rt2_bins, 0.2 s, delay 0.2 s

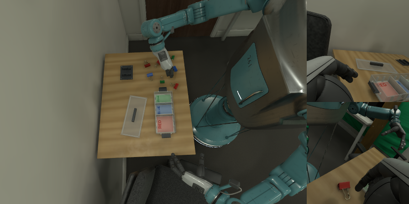R 431 -119 74, -21 -4 -98, -27 96 2, 29, tips 15 16 125, 15 77 125, 6 43 75. L 378 289 92, 1 -82 -57, -100 -1 0, 96, tips 15 12 123, 21 -106 124, 4 -106 125. Base. Camera 508 278 737, 1 -33 -94, -100 2 -1

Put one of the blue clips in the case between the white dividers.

0 127 117 120 124 142 135 180 128 127 128 128 131 128 128 128 128 128 128 128 128 128 128 0 128 128 128 128 128 128 128 128 128 128 128 128
